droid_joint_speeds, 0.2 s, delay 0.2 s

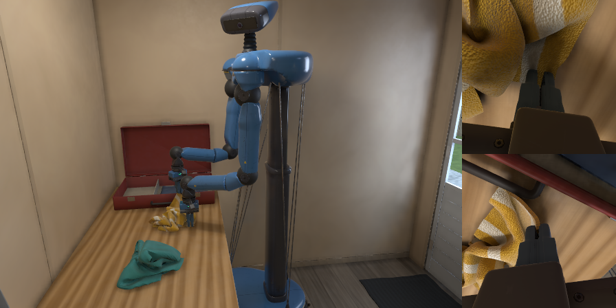R joints -16 0 102 0 -102 69, 420 -121 121, 0 0 -100, -81 -59 0, 3. L joints -26 -6 89 0 -83 -64, 358 80 15, -1 1 -100, -100 -1 1, 6. Torso joints 815. Base. Camera 298 1510 785, -11 -96 -27, -99 12 -2

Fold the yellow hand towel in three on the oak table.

[0.03, -0.18, 0.30, 0.00, -0.10, 0.56, 1.00, 0.00, 0.00, 0.00, 0.00, 0.00, 0.00, 0.92, 0.000, 0.000, 0.000, 0.00]
